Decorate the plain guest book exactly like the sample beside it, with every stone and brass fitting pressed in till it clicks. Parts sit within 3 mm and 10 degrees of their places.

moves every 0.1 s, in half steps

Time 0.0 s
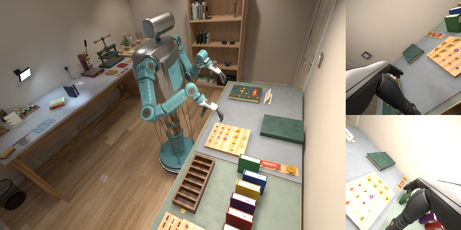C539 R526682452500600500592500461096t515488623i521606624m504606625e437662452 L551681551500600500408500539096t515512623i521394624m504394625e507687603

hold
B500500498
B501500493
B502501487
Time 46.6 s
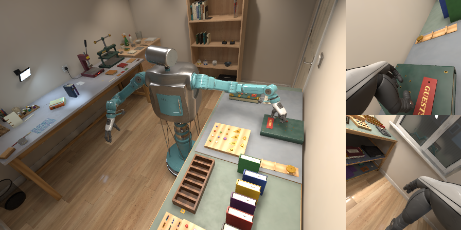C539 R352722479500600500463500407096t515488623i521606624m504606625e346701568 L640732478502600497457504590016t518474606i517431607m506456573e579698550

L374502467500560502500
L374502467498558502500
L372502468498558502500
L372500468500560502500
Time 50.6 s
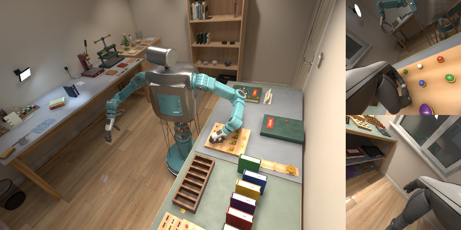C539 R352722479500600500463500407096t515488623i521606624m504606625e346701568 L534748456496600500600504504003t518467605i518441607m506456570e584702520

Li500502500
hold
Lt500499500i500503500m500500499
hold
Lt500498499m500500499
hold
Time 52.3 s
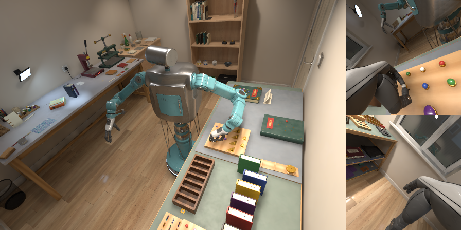C539 R352722479500600500463500407096t515488623i521606624m504606625e346701568 L535742456497600499600503505002t518466606i518442608m507456567e585700520

L524454507500480500500
L557454516502468500500
L591458522500460500500
L611472530500456500500
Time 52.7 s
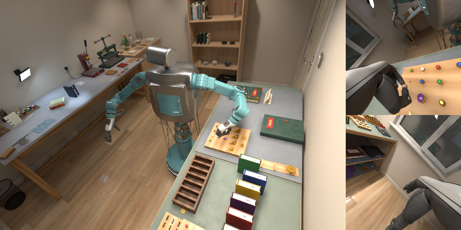C539 R352722479500600500463500407096t515488623i521606624m504606625e346701568 L549733460497600499596504529002t518466606i518442608m507456567e585700530

L618488532500454500500
L620498532502454500500
L620500530502454500500
L620502530500454500500t500497499i500503499
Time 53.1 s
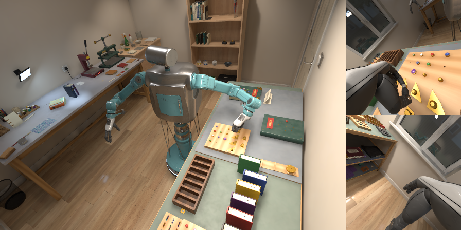C539 R352722479500600500463500407096t515488623i521606624m504606625e346701568 L574732466496600498581504559002t518466606i518442608m507456567e581700543

L620502532500456498500
L622502532502456498500
L622502530502454498500i501504498
L620502530500454498500
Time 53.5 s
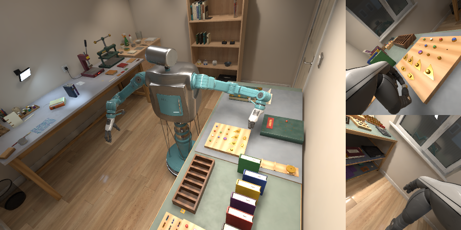C539 R352722479500600500463500407096t515488623i521606624m504606625e346701568 L599732472498600497558504582002t517466606i518442608m507456567e580698548

L620502532500454498500
L620500532500454500500
L622500530502454500500
L622502530502454498500
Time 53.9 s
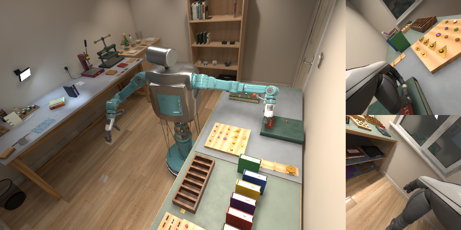C539 R352722479500600500463500407096t515488623i521606624m504606625e346701568 L625732478498600497528504596002t517466606i519442608m507456567e582695547

L620502530502454498500
L620504530500454498500
L615506527500454498500
L593514522502454498500
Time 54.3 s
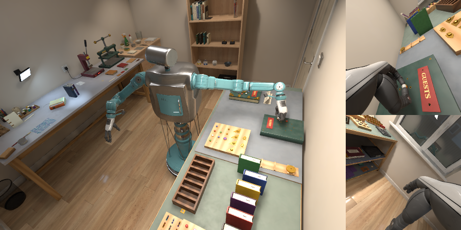C539 R352722479500600500463500407096t515488623i521606624m504606625e346701568 L649733484499600496495504600002t517466606i519442608m507456567e587690540

L565518514502456498500
L535518508502464498500
L515516503502474498500
L506510501502486498500t501498499i500503499
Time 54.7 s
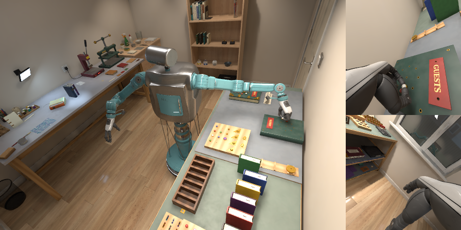C539 R352722479500600500463500407096t515488623i521606624m504606625e346701568 L656736485500600497472503596002t517466606i519442608m507456567e587690539

hold
hold
hold
hold
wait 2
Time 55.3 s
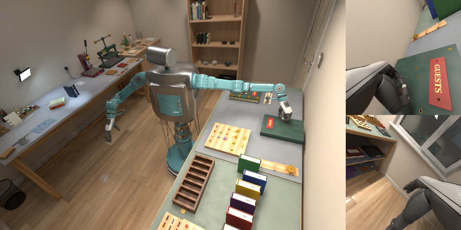C539 R352722479500600500463500407096t515488623i521606624m504606625e346701568 L656736485501600497471503596002t518466606i518443608m507456567e587691540

L491510496
L484522493
L488522494
L497516497
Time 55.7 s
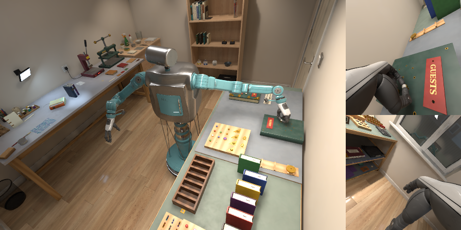C539 R352722479500600500463500407096t515488623i521606624m504606625e346701568 L654740484501600497471503596002t518466606i518442608m507456567e586693541

L500514500
L500512500
hold
hold
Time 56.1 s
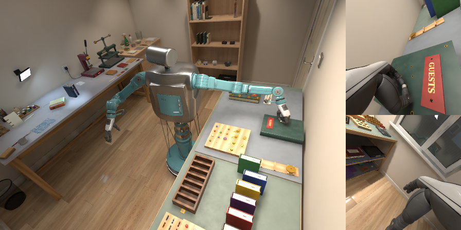C539 R352722479500600500463500407096t515488623i521606624m504606625e346701568 L654742484501600497471503596002t518466606i518442608m507456567e586694540

L500500500
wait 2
L500502500t500499499i500501499
Lt500499500i500501500
Lt500501500i500499500
L500498500t500502500i500498500
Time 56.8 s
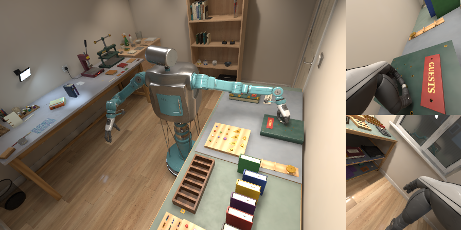C539 R352722479500600500463500407096t515488623i521606624m504606625e346701568 L654742484501600497471503596003t518467607i518442609m507456567e586694540

L500494500t500503500i500497500
L500490500t500503500i500497500
L500482500t499508500i499491499m500500503
L496472499t499506500m500500505
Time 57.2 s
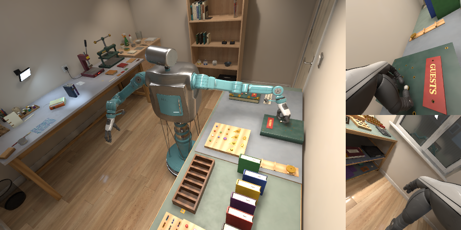C539 R352722479500600500463500407096t515488623i521606624m504606625e346701568 L654739484501600497471503596013t518473607i518435608m507457569e586693540

L474466496500508500500t499503500m500500505
L449466491500518500500m500500504
L416474484500530500500
L393482479500538500500e473512545
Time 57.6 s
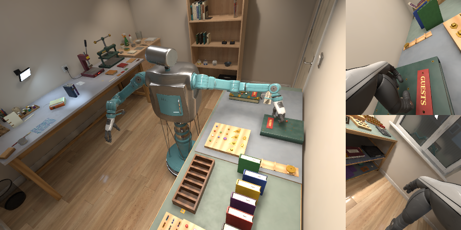C539 R352722479500600500463500407096t515488623i521606624m504606625e346701568 L641733482501600497487503599016t517475607i517431608m507457574e583694546

L380492476500542502500
L375498475498544502500
L375500475498544502500
L375500475500544502500
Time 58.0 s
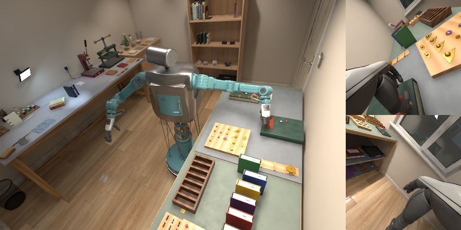C539 R352722479500600500463500407096t515488623i521606624m504606625e346701568 L615732478500600497517503598016t517475607i517431608m507457574e577697554

L375500475500544502500
L375502475498544502500
L375502475498544502500
L377500475500544502500
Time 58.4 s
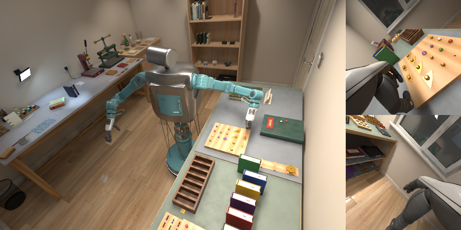C539 R352722479500600500463500407096t515488623i521606624m504606625e346701568 L588732473499600497547503588016t517475607i517431608m507457574e574700556

L377500475500544502500
L375500473500544502500
L375500473500542502500
L377502475500542502500
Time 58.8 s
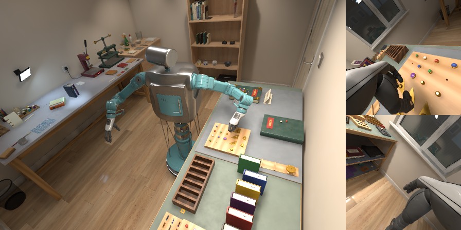C539 R352722479500600500463500407096t515488623i521606624m504606625e346701568 L562732469498600498572503570016t517475607i517431608m507457574e575702553

L380514476498544502500
L388526476498544502500
L422538483500542502500
L457542491500542502500
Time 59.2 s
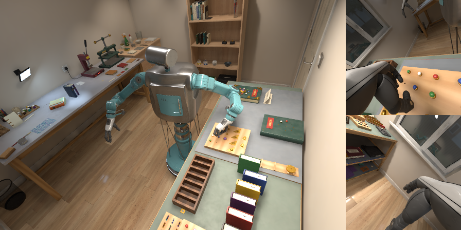C539 R352722479500600500463500407096t515488623i521606624m504606625e346701568 L542738465497600499590503544016t517475607i517431608m507457574e578704543

L483534496500534500500
L495522497500524500500
L500510498500514500500
hold
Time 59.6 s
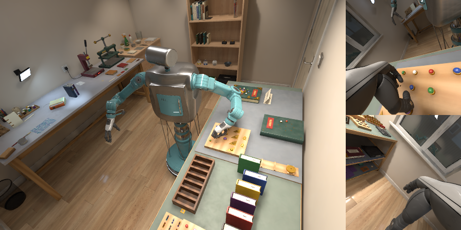C539 R352722479500600500463500407096t515488623i521606624m504606625e346701568 L541742465497600499596503529016t517475607i517431608m507457574e580704537

hold
hold
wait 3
L498512511t500495500i500505500
L496524519
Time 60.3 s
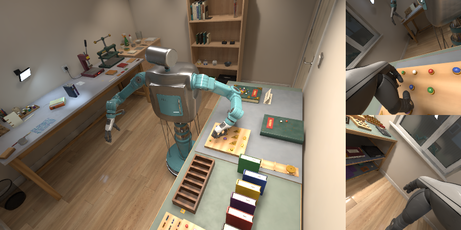C539 R352722479500600500463500407096t515488623i521606624m504606625e346701568 L541743465497600499596503529015t517474607i517432608m507457574e580704538

L495528515i501505500
L497524507i501505500
L500516500i501505500
Lt500498500i500505500
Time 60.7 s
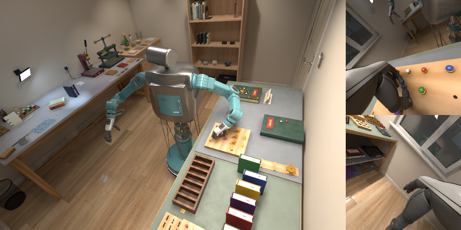C539 R352722479500600500463500407096t515488623i521606624m504606625e346701568 L540748467497600499596503529007t517469606i518439608m507457574e578705541

Lt500497500i500505500
Lt500496500i500505500
Lt500499500i500501500
Lt501500499i501502499m500500499
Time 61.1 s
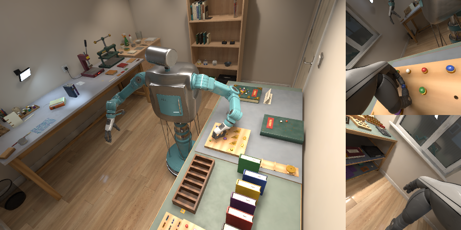C539 R352722479500600500463500407096t515488623i521606624m504606625e346701568 L540747467497600499596503529003t517467607i518442608m507457574e578705541

Lt501499499m500500497
Lt501498499i501503499
Li500503499m500500497
Lm500500497
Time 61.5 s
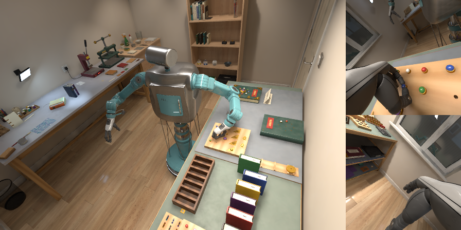C539 R352722479500600500463500407096t515488623i521606624m504606625e346701568 L540748467497600499596503529003t518467606i519442608m507456570e578705541

hold
Lm500500497
hold
hold
L500498500
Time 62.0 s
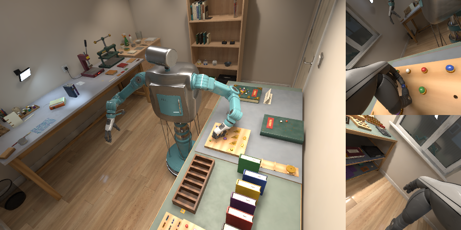C539 R352722479500600500463500407096t515488623i521606624m504606625e346701568 L540748467497600499596503529002t518467606i518442608m507456567e578705541

L500494500
L500490500
L500484500
L500476500
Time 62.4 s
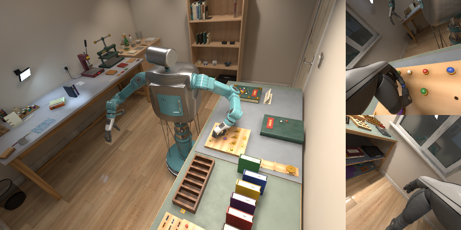C539 R352722479500600500463500407096t515488623i521606624m504606625e346701568 L540746467497600499596503529002t518467606i518442608m507456567e579705540

L506466501500496500500
L515456503500490500500
L540452505500482502500
L576454509500474502500
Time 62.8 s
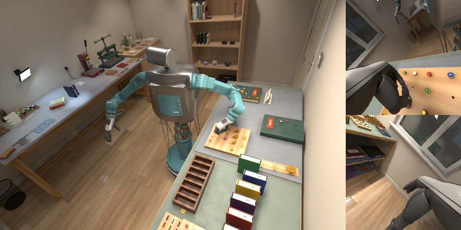C539 R352722479500600500463500407096t515488623i521606624m504606625e346701568 L546736468497600499592504538002t518467606i518442608m507456567e580702542

L604466513500470500500
L614480515500468500500
L618492514500468500500
L620500514500468498500
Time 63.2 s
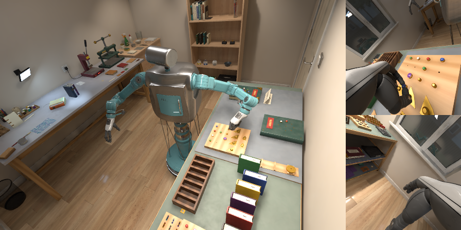C539 R352722479500600500463500407096t515488623i521606624m504606625e346701568 L571732470496600498581504558002t518467606i518442608m507456567e579700549

L620502515502468498500
L619502516502468498500
L618500514500468498500
L620502514500468498500
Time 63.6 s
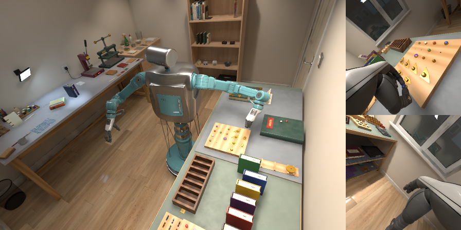C539 R352722479500600500463500407096t515488623i521606624m504606625e346701568 L596732473497600497565504576002t518467606i518442608m507456567e580698550

L620502515502468498500
L620500515502468498500
L620500514500468498500t499499499
L620502514500468498500
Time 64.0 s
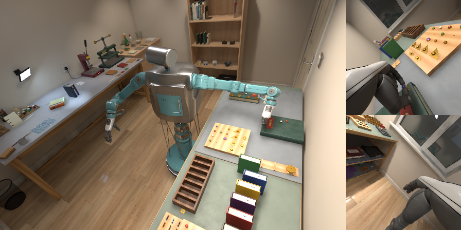C539 R352722479500600500463500407096t515488623i521606624m504606625e346701568 L621732476497600496546505589002t518467606i518442608m507456567e584694545

L620504514502468498500
L620504514502468498500
L605508511502466498500
L578516509502466498500
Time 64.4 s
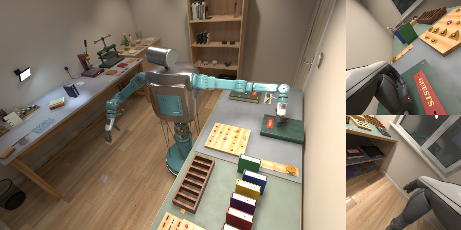C539 R352722479500600500463500407096t515488623i521606624m504606625e346701568 L644733478498600496523504597002t518467606i518442608m507456567e590687534

L548520505502472498500
L525518502502478498500
L510510500502486498500
L504504499
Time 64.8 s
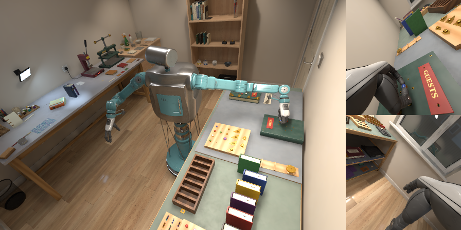C539 R352722479500600500463500407096t515488623i521606624m504606625e346701568 L649736479499600496510504599002t518467606i518442608m507456567e591687532

hold
hold
hold
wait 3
L489514498
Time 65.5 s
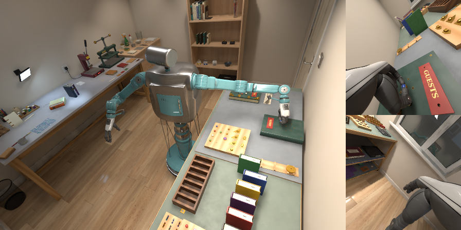C539 R352722479500600500463500407096t515488623i521606624m504606625e346701568 L649736479500600496510504599002t518467606i518442608m507456567e591687532

L483526498
L487526499
L496518499
L498514500
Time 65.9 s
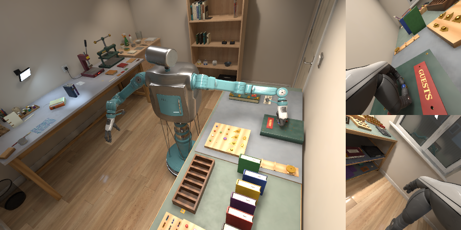C539 R352722479500600500463500407096t515488623i521606624m504606625e346701568 L647741478500600496510504599002t518467606i518442608m507456567e589690533

L500512500
hold
hold
hold
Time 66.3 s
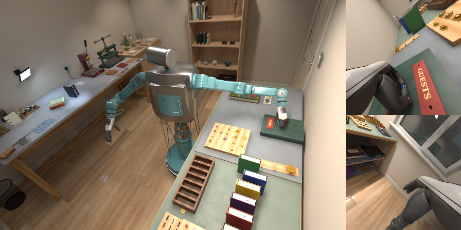C539 R352722479500600500463500407096t515488623i521606624m504606625e346701568 L647742478500600496510504599002t517467606i518442608m507456567e589691533

L500502500i501502499
Lt500501500i500501500
Li500499500
L500500500t500502500i499498500
